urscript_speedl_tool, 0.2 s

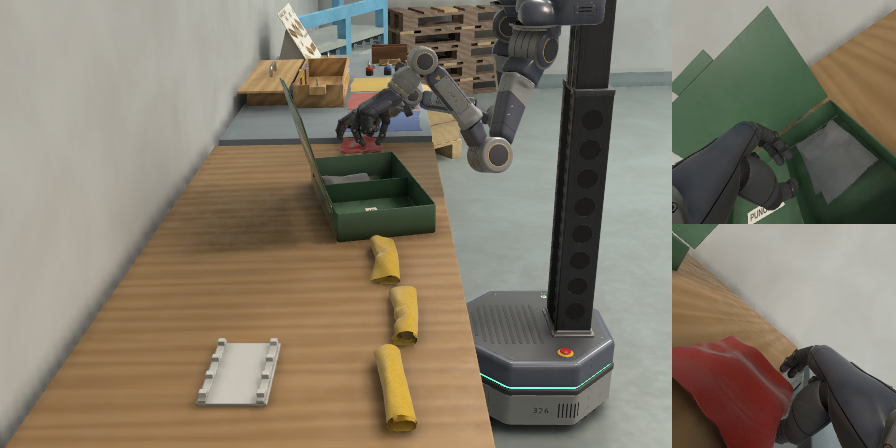R 24 695 2371, -51 85 -13, -82 -53 -21, 68, tips 15 5 124, 24 89 126, 6 88 126, -10 40 66, -22 39 59. L 67 555 1888, -8 100 -1, 98 9 17, 25, tips 15 -27 124, 24 -67 125, 6 -67 125, -10 -40 66, -21 -39 59. Base. Camera 1542, -1 38 92, 100 4 0

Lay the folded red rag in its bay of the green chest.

speedl(in_tool([0.044, 0.011, 0.008, 0.00, 0.07, -0.13]), a=5) # right
rq_move(72) # right
set_thumb([0.000, 0.000, 0.000]) # right
set_index([0.000, 0.000, 0.000]) # right
set_middle([0.000, 0.000, 0.000]) # right
set_ring([0.000, 0.000, 0.000]) # right
set_little([0.000, 0.000, 0.000]) # right
speedl(in_tool([0.000, 0.000, 0.000, 0.00, 0.00, 0.00]), a=5) # left
rq_move(189) # left
set_thumb([0.000, 0.000, 0.000]) # left
set_index([0.000, 0.000, 0.000]) # left
set_middle([0.000, 0.000, 0.000]) # left
set_ring([0.000, 0.000, 0.000]) # left
set_little([0.000, 0.000, 0.000]) # left
set_base([0.000, 0.000, 0.00])
